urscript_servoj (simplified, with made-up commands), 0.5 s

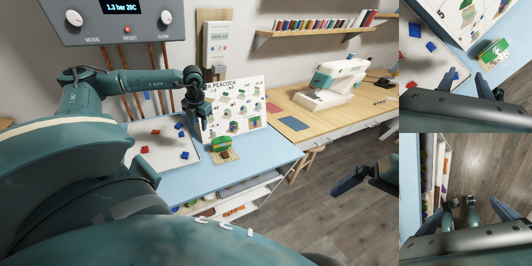R joints 100 41 -87 114 -79 95 -106, 394 -135 1008, 0 0 -100, 0 -100 0, 110. L joints 98 78 -97 115 -94 84 45, 414 363 945, 14 2 -99, 12 -99 0, 46. Torso joints 366. Base. Head 43 42. Camera 90 57 1301, 54 51 -67, 68 -73 0
right: servoj([1.7410, 0.7136, -1.5195, 1.9957, -1.3857, 1.6648, -1.8469])
right: rq_move(0)
left: servoj([1.7047, 1.3561, -1.6894, 2.0158, -1.6396, 1.4673, 0.7854])
left: rq_move(148)
set_torso([0.366])
set_base([0.000, 0.000, 0.0000])
set_head([0.7506, 0.7331])

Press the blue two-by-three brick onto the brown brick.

left: servoj([1.6042, 1.4657, -1.6932, 1.7394, -1.6441, 1.3532, 0.4580])
set_base([0.000, 0.000, -0.0003])
set_head([0.7481, 0.7327])
